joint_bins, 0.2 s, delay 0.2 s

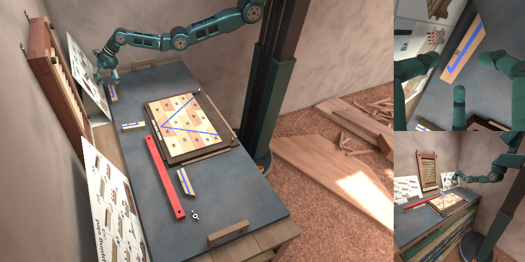R joints 15 63 40 10 -57 163, 740 -156 115, 13 -4 -99, -99 1 -13, 58, tips 0 -37 153, 32 18 153, -32 19 153. Torso joints 665. Base. Camera 752 1002 872, -27 -64 -72, -92 38 1

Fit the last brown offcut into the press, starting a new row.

128 120 148 127 117 130 99 128 128 128 128 128 128 128 128 128 128 128 128 128
